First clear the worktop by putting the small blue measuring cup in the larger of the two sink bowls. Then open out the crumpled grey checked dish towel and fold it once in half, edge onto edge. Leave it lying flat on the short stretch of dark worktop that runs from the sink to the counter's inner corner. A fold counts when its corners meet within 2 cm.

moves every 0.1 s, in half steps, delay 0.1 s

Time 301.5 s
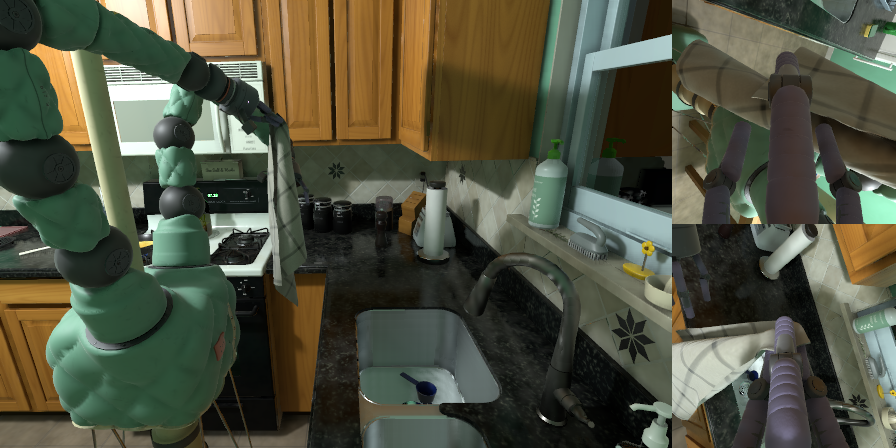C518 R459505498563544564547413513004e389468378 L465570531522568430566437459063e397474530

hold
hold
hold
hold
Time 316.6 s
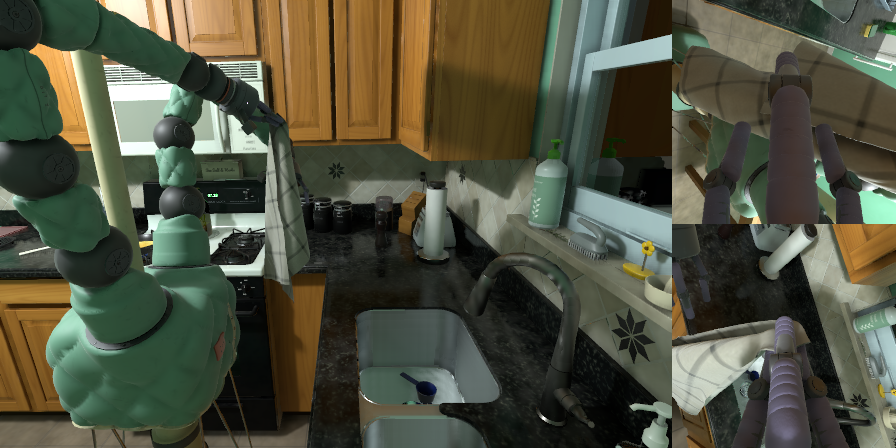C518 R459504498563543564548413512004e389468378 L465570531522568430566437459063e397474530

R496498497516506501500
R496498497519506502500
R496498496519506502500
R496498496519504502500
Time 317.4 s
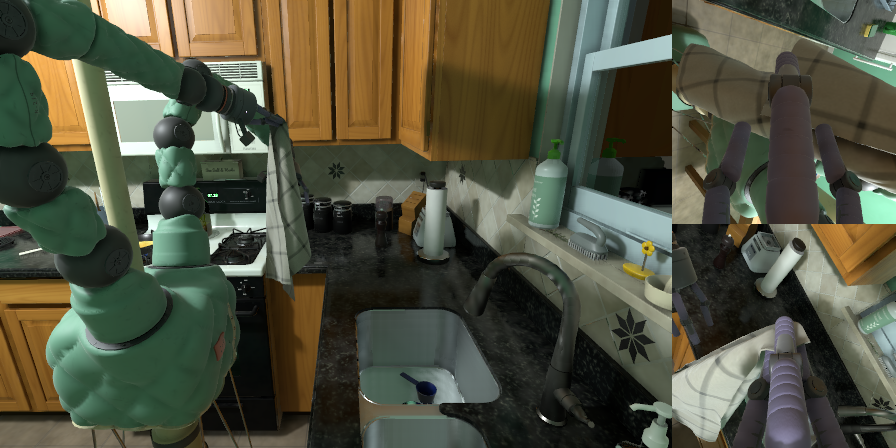C518 R459505498566531568549413492004e388470376 L465570531522568430566437459063e397474530

R496496497512504501500
hold
R498496496504502500500
hold
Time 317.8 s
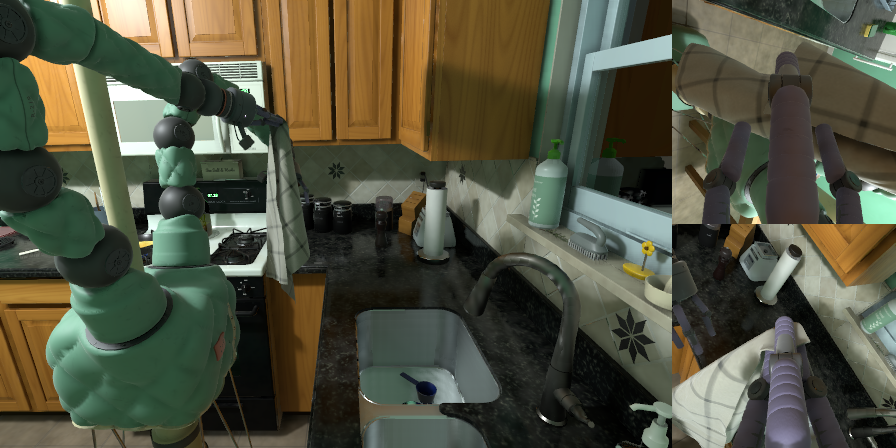C518 R459505498567527569550415485004e387471376 L465570531522568430566437459063e397474530

hold
R496498497
hold
hold
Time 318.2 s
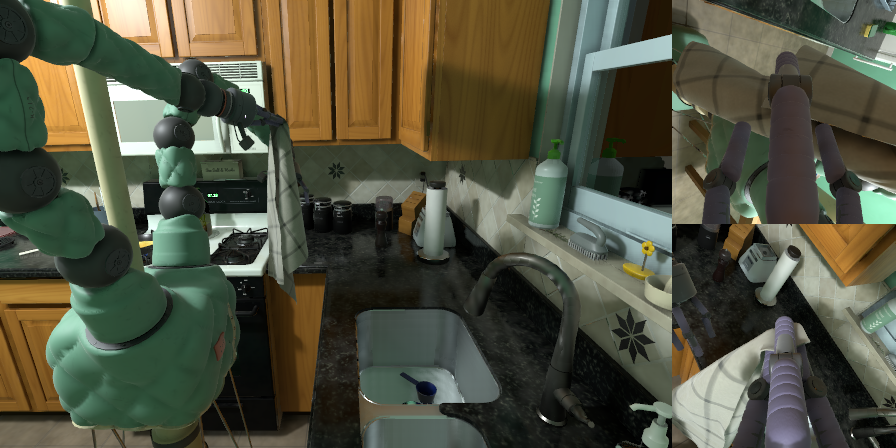C518 R459505498568527569550415484004e387471376 L465570531522568430566437459063e397474530

hold
hold
hold
hold
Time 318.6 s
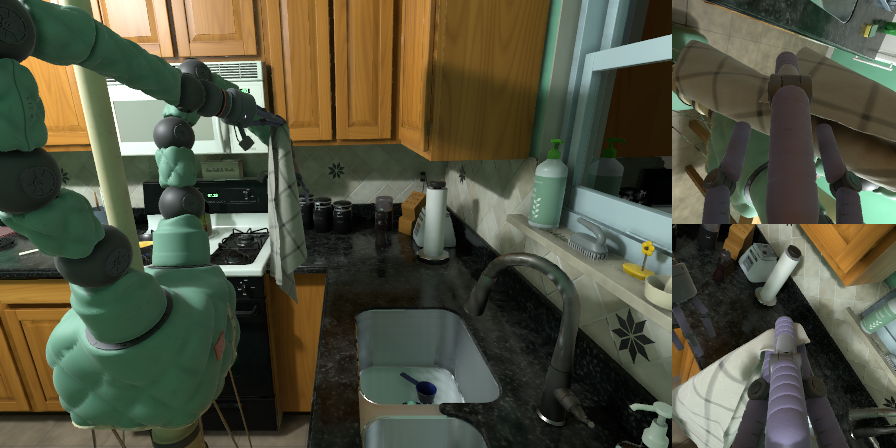C518 R459505498568527569550415484004e387471376 L465570531522568430566437459063e397474530

hold
hold
hold
hold
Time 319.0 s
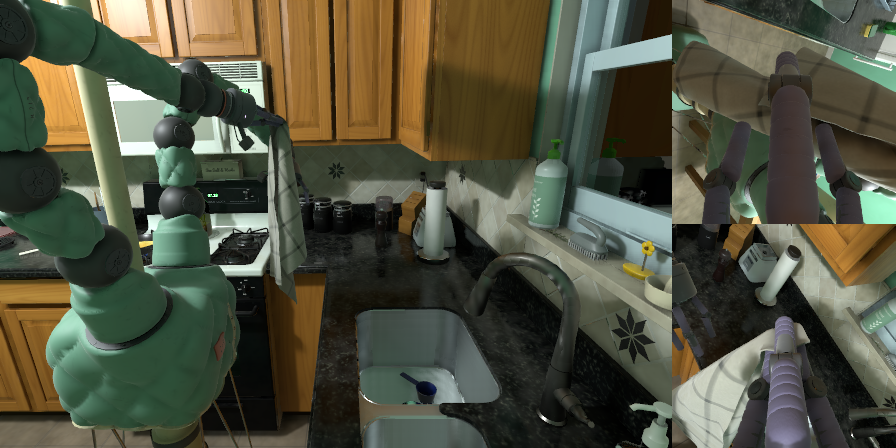C518 R459505498568527569550415484004e387471376 L465570531522568430566437459063e397474530

hold
hold
hold
hold
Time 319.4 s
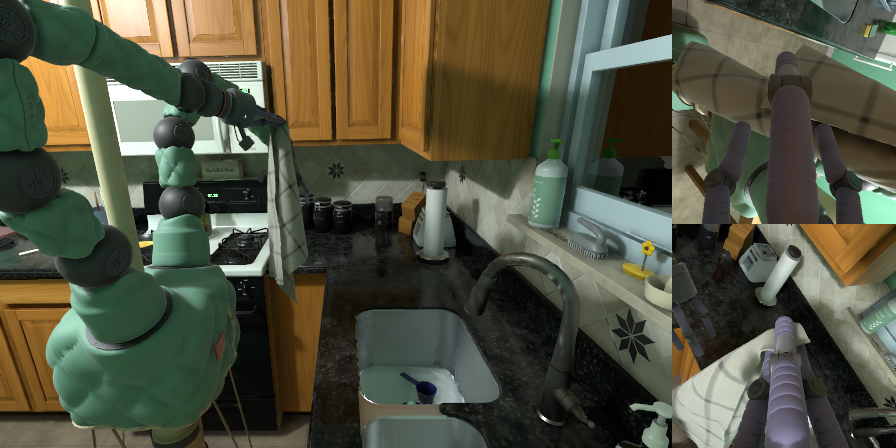C518 R459505498568527569550415484004e387471376 L465570531522568430566437459063e397474530

L487496493500492500496
L476496488500482500492
L461496480502470499500
L451494473502462499489
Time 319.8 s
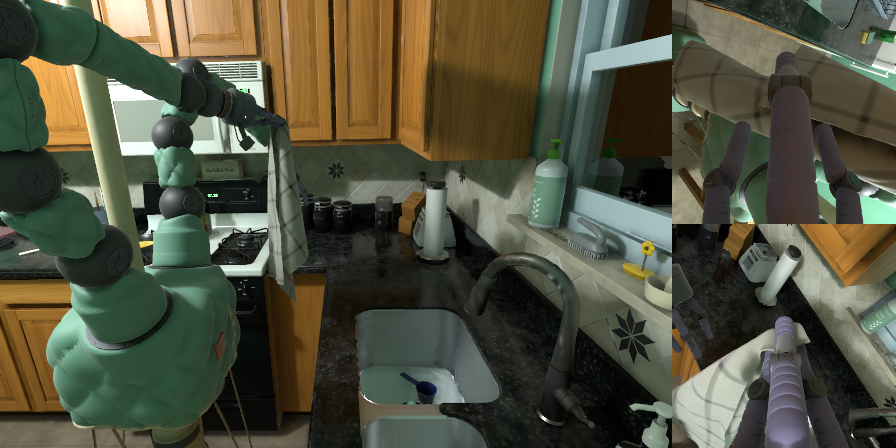C518 R459505498568527569550415484004e387471376 L463570531525568431567437462063e395474528

L451498469500460500500
L461504466500464500500
L481516467500474500500
L499526467500484500500
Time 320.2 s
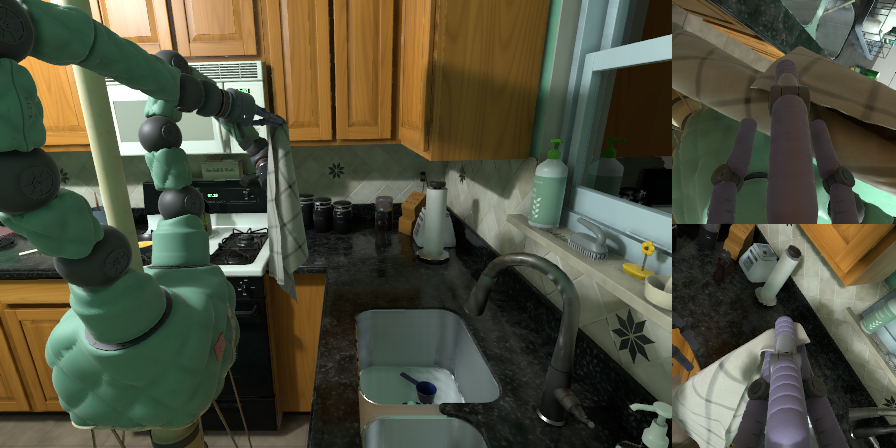C518 R458505498568527569550415484004e387471376 L455570526541568440574437479052e386470517

L512530467
L517532467
L519532466
L520532468
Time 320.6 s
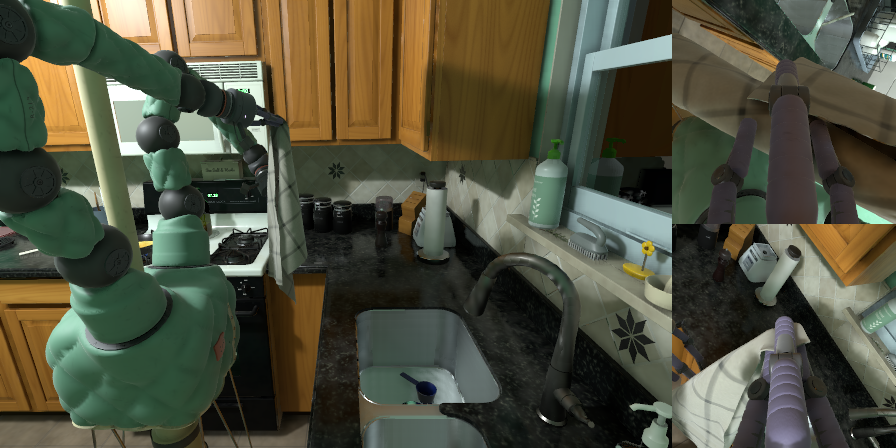C518 R459505498568527569550415484004e387471376 L458576520544568441575437482052e385470516

L517528471
L514522475
L507512483
L502504490
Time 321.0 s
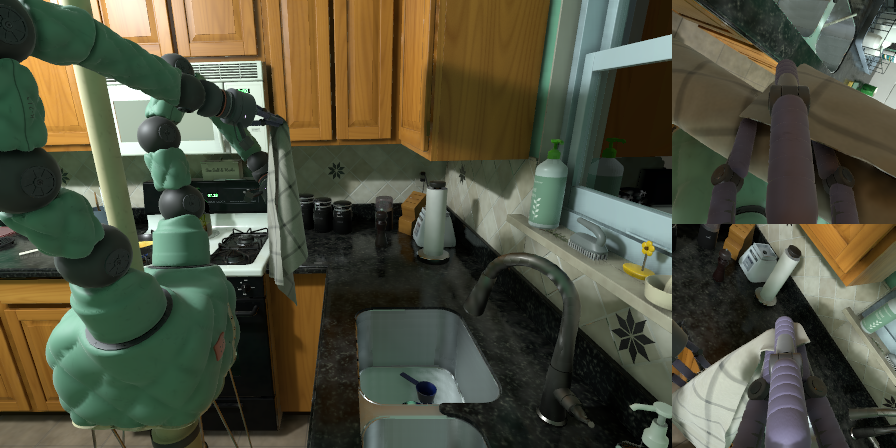C518 R459505498568527569550415484004e387471376 L460580516544568441575437482052e388472520

hold
hold
hold
hold
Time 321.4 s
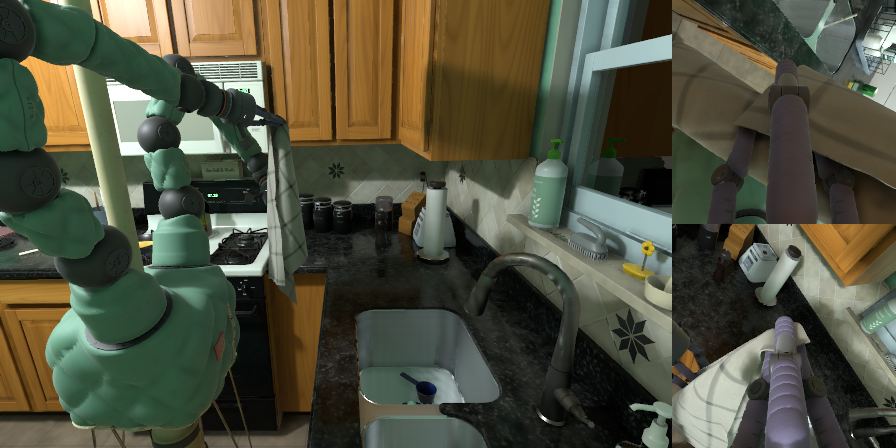C518 R459505498568527569550415484004e387471376 L461581515544568441575437482052e388472520

hold
hold
hold
hold
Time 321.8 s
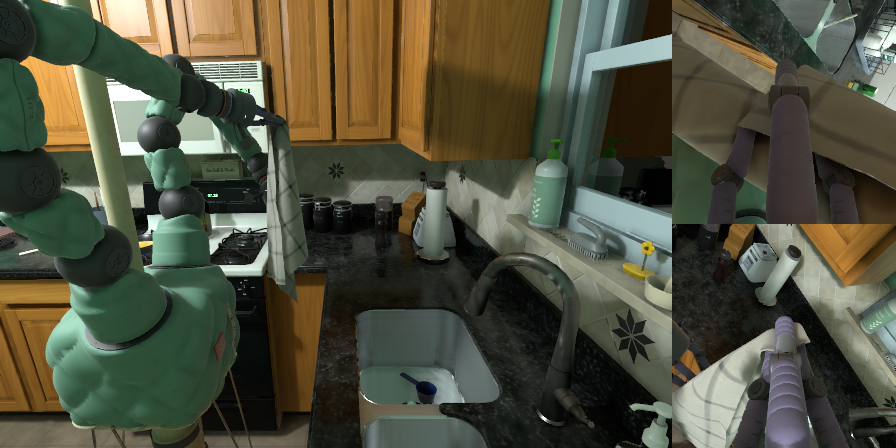C518 R459505498568527569550415484004e387471376 L461581515544568441575437482052e388472520

hold
hold
hold
hold
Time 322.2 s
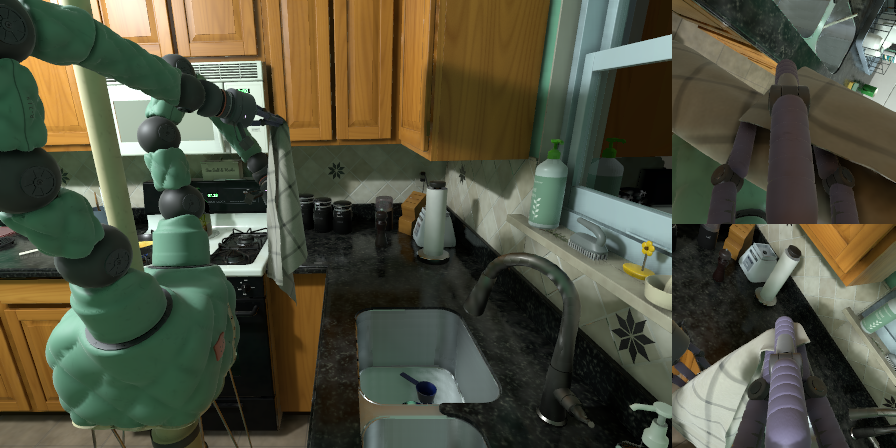C518 R459505498568527569550415484004e387471376 L461581515544568441575437482052e388472520

hold
hold
hold
hold
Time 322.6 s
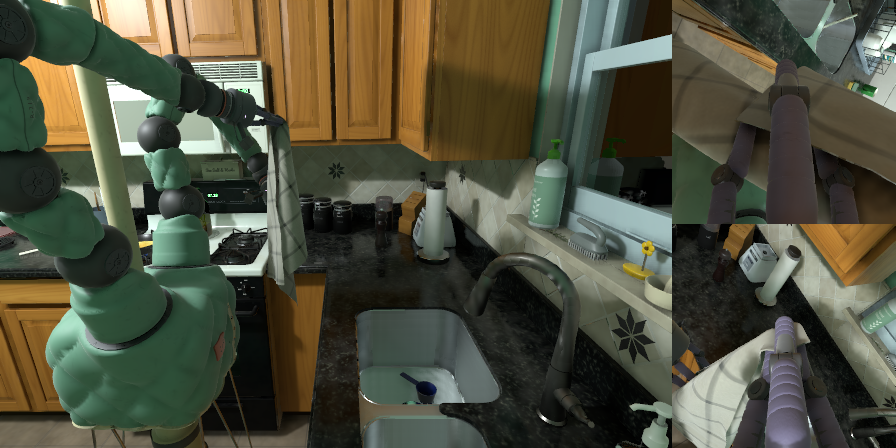C518 R459505498568527569550415484004e387471376 L461581515544568441575437482052e388472520

hold
hold
hold
hold
